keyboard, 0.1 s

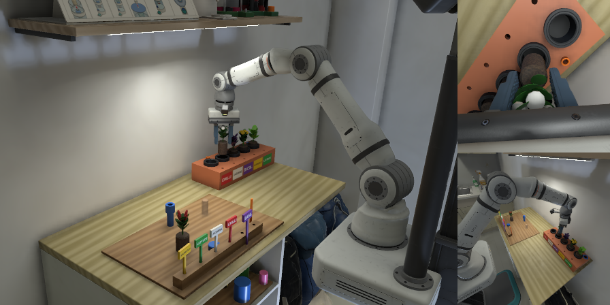R -4 520 1525, 0 100 1, -99 0 -13, 40. Base. Camera 665, 1 35 94, 100 -3 0

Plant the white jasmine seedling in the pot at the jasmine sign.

> f4 x1
